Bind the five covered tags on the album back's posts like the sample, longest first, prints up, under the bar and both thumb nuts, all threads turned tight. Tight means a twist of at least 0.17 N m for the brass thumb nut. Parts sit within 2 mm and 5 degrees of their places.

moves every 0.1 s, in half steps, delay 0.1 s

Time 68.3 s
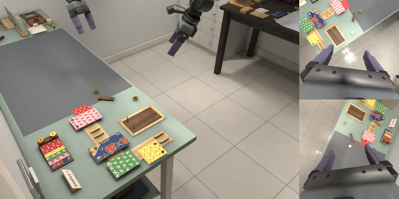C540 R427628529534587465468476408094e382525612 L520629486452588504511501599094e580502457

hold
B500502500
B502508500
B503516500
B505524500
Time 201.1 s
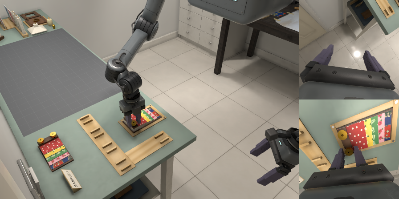C540 R480697446500600500582500557033e493620520 L579666366452588504511501599094e639539336

R500500500500398500500
R500500500500398500500
R500500500500398498500
R500500498500398498500
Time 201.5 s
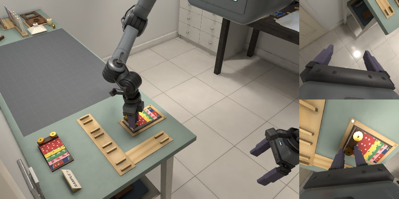C540 R480697446499600501518500598033e481615520 L579666366452588504511501599094e639539336

R500500500500398500500
R500500500498398500500e470480496
R500500500498398498500
R500498500500396500500
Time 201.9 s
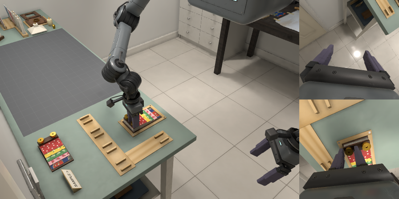C540 R480697446500600500443500582033e473610518 L579666366452588504511501599094e639539336

R498498500500396500500
R500500500500396500500
R500500500500398500500
R500500500500398500500
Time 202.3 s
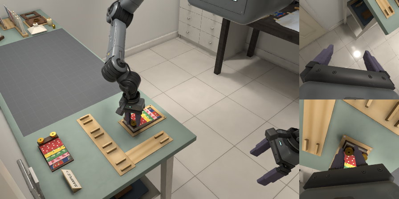C540 R479697446499600500402500518033e466605516 L579666366452588504511501599094e639539336

R500500498500398500500
R500500500500396498500e480480487
R500500500500396498500
R500500500500404500500
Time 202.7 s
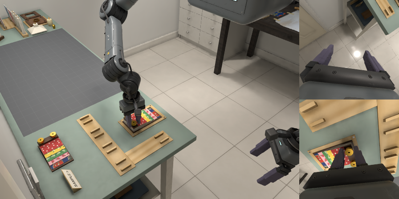C540 R480697446500600500418500443033e461600513 L579666366452588504511501599094e639539336

R500500500500440500500
hold
hold
R500500500500500500481
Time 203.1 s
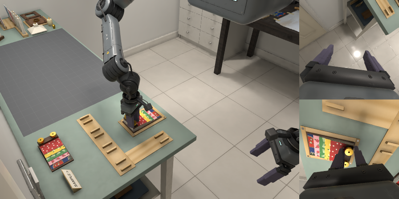C540 R479697446500600500452500412033e458597511 L579666366452588504511501599094e639539336

hold
hold
hold
hold
hold
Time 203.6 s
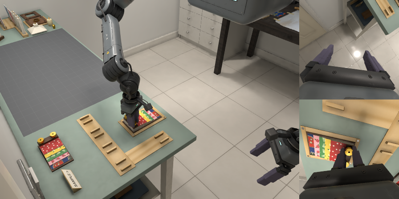C540 R479697446500600500452500412023e458597511 L579666366452588504511501599094e639539336

R500500500500508500500
R500500500500544500500
R500500500500582500500
R500500500500600500500
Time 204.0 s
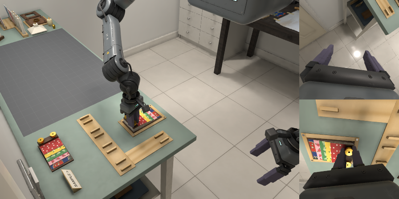C540 R479697446500600500433500425022e459598512 L579666366452588504511501599094e639539336

R500500500500604500500
R500500500500602500500
R500500500500602500500e530526514
R500500500500604500500
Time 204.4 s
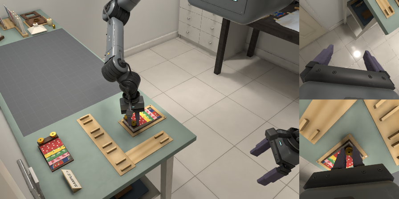C540 R479697446500600500400500494022e463602515 L579666366452588504511501599094e639539336

R500500500500604500500
R500500500500602500500
R500500500500604500500
R500500500500604500500
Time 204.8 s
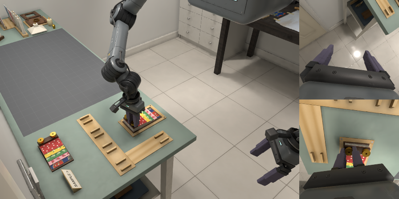C540 R480697446500600500419500559022e470608518 L579666366452588504511501599094e639539336

R500500500500602500500
R500500500500602500500
R500500500500604500500e544526506
R500500500500604500500
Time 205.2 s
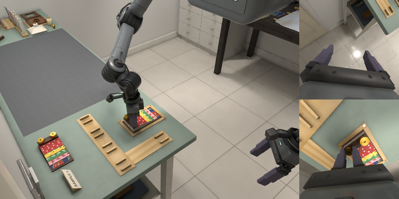C540 R480697446500600500494500600022e477612519 L579666366452588504511501599094e639539336

R500500502500602500500
R500500500500602500500
R500500500500604500500
R500500500500604500500
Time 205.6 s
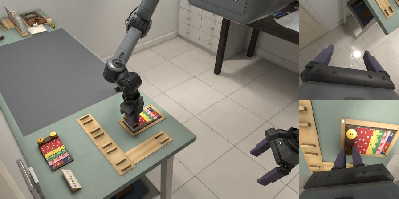C540 R480697446500600500567500575022e487618520 L579666366452588504511501599094e639539336

R500500502500602500500
R500500502500602500500e568524493
R500500500500602500500
R500500500500602500500
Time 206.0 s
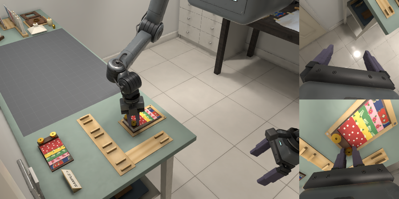C540 R480697446500600500600500506022e500623520 L579666366452588504511501599094e639539336

R500500500500604500500
R500500500500604500500
R500500500500602500500
R502500500500602500500
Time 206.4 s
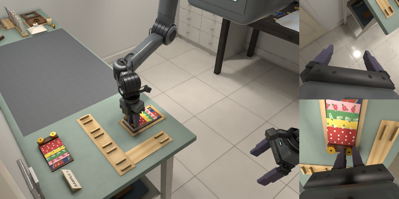C540 R479697446500600500574500433022e514626518 L579666366452588504511501599094e639539336

R502500500500596500511
R502500500500558500500
R502500500500520500500
hold
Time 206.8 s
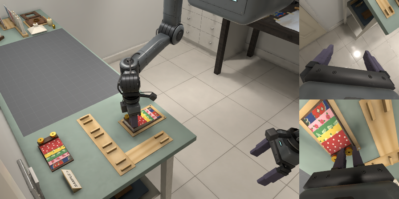C540 R480697446500600500528500404030e522626519 L579666366452588504511501599094e639539336

hold
R499498496
hold
hold
